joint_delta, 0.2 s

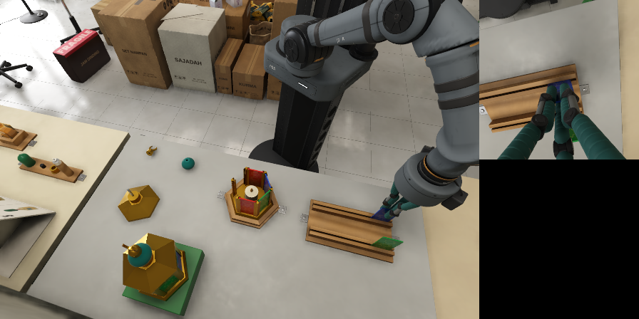R joints -41 -34 45 88 -14 55 -1, 281 514 84, -1 0 -100, -87 48 1, 7. Torso joints 777. Base. Camera 737 443 718, -37 -42 -83, -73 69 -2

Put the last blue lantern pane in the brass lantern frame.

R499501485499494518494493 B500500500
